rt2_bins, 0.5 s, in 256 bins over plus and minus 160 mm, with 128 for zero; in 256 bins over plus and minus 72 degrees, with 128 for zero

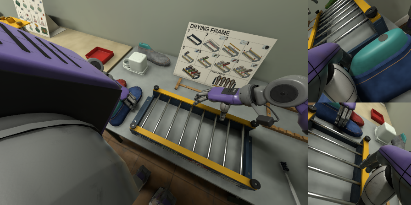R 432 18 145, 0 0 -100, 0 100 0, 96, tips 15 -12 123, 21 104 125, 4 105 126, -12 104 122. L 258 370 38, 0 -1 -100, -30 95 -1, 91, tips 15 6 124, 21 -100 126, 4 -101 125, -13 -102 122. Base. Head 40 57. Camera 122 45 542, 41 35 -84, 65 -76 0

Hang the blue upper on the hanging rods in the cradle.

0 128 128 128 128 128 128 7 128 129 128 128 129 128 128 126 128 128 128 128 128 128 128 128 128 128 61 128 121 128 128 127 128 128 134 128 128 132 128 128 128 128 128 128
